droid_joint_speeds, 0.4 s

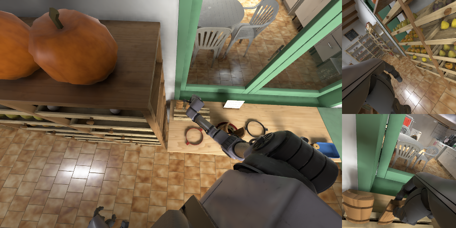R joints -5 15 81 -17 -55 81, 433 -452 153, 17 12 -98, 42 -91 -4, 0, tips 13 37 124, 21 55 125, 5 44 69, -11 40 61, -27 38 56. L joints -54 14 138 -27 -48 51, 230 349 319, 16 7 -98, -89 -42 -17, 34, tips 15 -12 124, 23 -80 125, 5 -43 74, -11 -40 66, -27 -38 60. Torso joints 723. Base. Head -41 68. Camera 203 -38 1010, 28 -25 -93, -66 -75 0

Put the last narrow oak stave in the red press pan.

[-0.08, 0.16, 0.24, 0.23, -0.09, -0.18, 1.00, 0.000, -0.002, 0.002, 0.000, 0.000, 0.000, 0.000, 0.000, -0.008, 0.000, 0.001, -0.008, 0.000, 0.001, -0.005, 0.00, -0.01, 0.00, 0.00, 0.00, -0.01, 0.64, 0.000, 0.000, 0.000, 0.000, 0.000, 0.000, 0.000, 0.000, 0.000, 0.000, 0.000, 0.000, 0.000, 0.000, 0.000, 0.000, 0.000, 0.000, 0.000, 0.00, 0.00]
